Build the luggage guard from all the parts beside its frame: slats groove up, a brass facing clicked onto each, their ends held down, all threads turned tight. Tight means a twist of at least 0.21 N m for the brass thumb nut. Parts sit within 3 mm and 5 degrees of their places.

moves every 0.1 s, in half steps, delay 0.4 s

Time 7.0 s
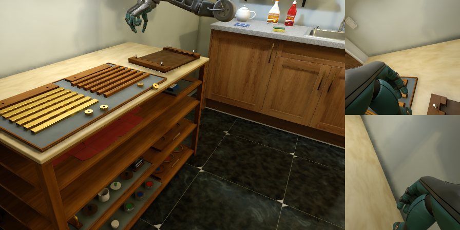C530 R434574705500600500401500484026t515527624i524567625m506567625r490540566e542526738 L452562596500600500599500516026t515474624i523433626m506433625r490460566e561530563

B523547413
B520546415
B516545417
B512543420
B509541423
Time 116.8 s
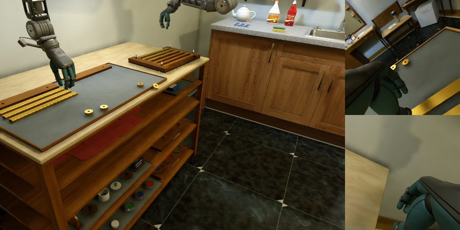C530 R489575697500600500433500574026t515527624i524567625m506567625r490540566e574526621 L391595475500600501414499552028t514475625i523432626m506432625r490459566e382458493

L495528491
hold
hold
hold
L500510500
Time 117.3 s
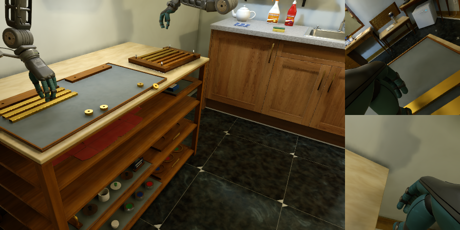C530 R489575697500600500433500574026t515527624i524567625m506567625r490540566e574526621 L381601460500600501414500551028t514475625i523432626m506432625r490459566e383468493

L498520500498498500500
L500526500
L500526500
L500522500
L500516500
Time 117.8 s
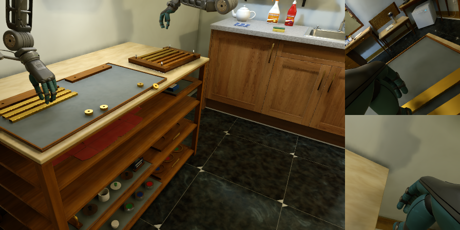C530 R489575697500600500433500574026t515527624i524567625m506567625r490540566e574526621 L381603459500600500414500552028t514475625i523432626m506432625r490459566e384470493

L500508500
hold
Lt501500500
hold
Lt501494500i500506500m500505500
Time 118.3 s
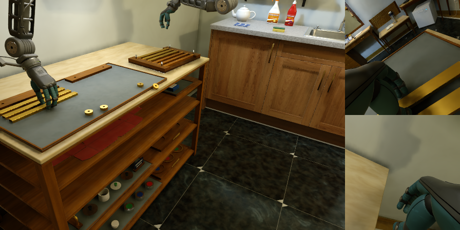C530 R489575697500600500433500574026t515527624i524567625m506567625r490540566e574526621 L381608459500600500414500551027t514475625i523432626m506432625r490459566e385476493

hold
Lt501494500i500507500m500505500
Lt501499499i500507499m500505500
Lt501497499i500502499m500501500
Lt501490498i499503499m500501499
Lt502484496i499505498m500503498r500500497
Lt502481495i499508498m499506498
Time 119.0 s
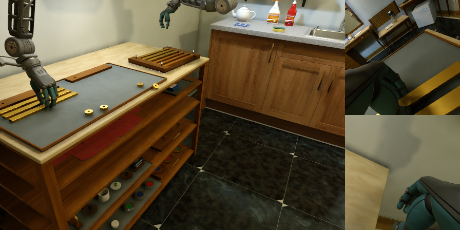C530 R489575697500600500433500574026t515527624i524567625m506567625r490540566e574526621 L381608460499600500414500551020t514472625i524437626m506437625r490459566e385476493

Lt502483495r500500497
L502488500m499506497r500500497
L502470502m500506497
L503440504i498509497r500500497
L508420513
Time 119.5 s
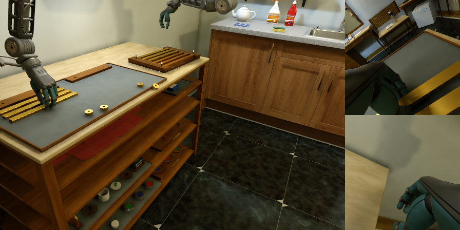C530 R489575697500600500433500574026t515527624i524567625m506567625r490540566e574526621 L381608459500600500414500551017t514470624i524438626m506438625r490459563e385476493

L526428538r500499497
L547452568502502500500
L562478587
L567492591r500499498
L565500591
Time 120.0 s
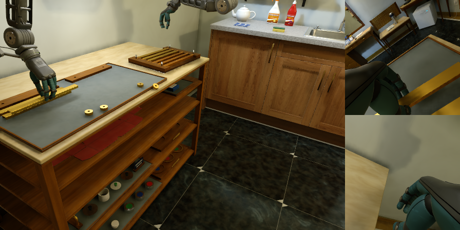C530 R489575697500600500433500574026t515527624i524567625m506567625r490540566e574526621 L382597461499600499414500551017t514470624i523438626m506438625r490459559e383465493

L565502593
L565500593500502500500
L565500593502502500500
L565500591
L565500591
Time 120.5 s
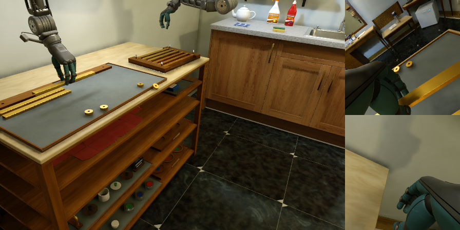C530 R489575697500600500433500574026t515527624i524567625m506567625r490540566e574526621 L397591481499600500415499552017t514470624i523438626m506438625r490458556e381454494

L567500593
L565500593502502500500
L565500591
L565500591
L565500593
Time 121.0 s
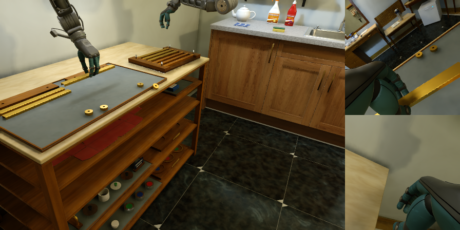C530 R489575697500600500433500574026t515527624i524567625m506567625r490540566e574526621 L413591505499600501415499553017t514470624i523438626m506438625r490457556e382459494

L567500593e510580523
L567500591502502500500
L565500593
L567500591
L565500593
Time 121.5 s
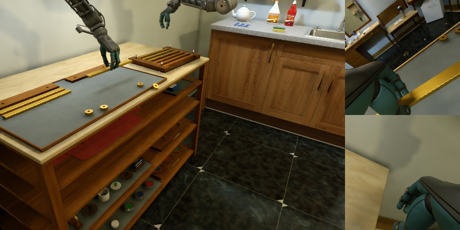C530 R489575697500600500433500574026t515527624i524567625m506567625r490540566e574526621 L430591529500600501416499554017t514470624i523438626m506438625r490457556e384475495

L565500593500502502500
L565500591
L567498591
L565498591502500500500
L565500593502502500500t501485496r500499500
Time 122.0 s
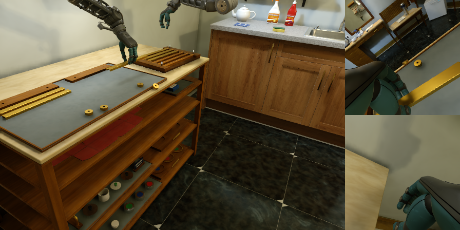C530 R489575697500600500433500574026t515527624i524567625m506567625r490540566e574526621 L447591553500600502416499554017t514470624i523438626m506438625r490457556e389498504

L565500591
L567498593
L565498591
L565500591502502500500
L565500591
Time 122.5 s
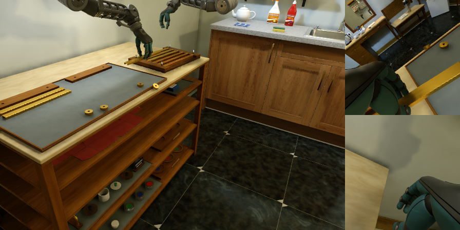C530 R489575697500600500433500574026t515527624i524567625m506567625r490540566e574526621 L464591577499600502417498556017t514470624i523438626m506438625r490457556e400519521

L567498593
L565500591
L562506587502500500500
L555514579502502502500
L536528551
